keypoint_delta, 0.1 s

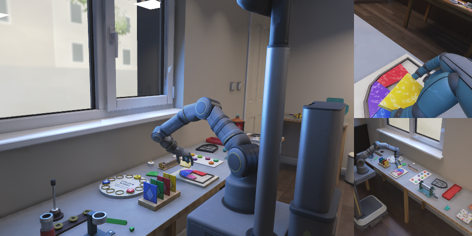R 53 443 1252, 16 89 44, 94 1 -35, 37, tips 13 6 105, 13 75 106, 5 37 53. Base. Camera 524, 0 16 99, 100 -2 0

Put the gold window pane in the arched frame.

R535509523515519451477519444t501513499i501487500m500500500 B500500500
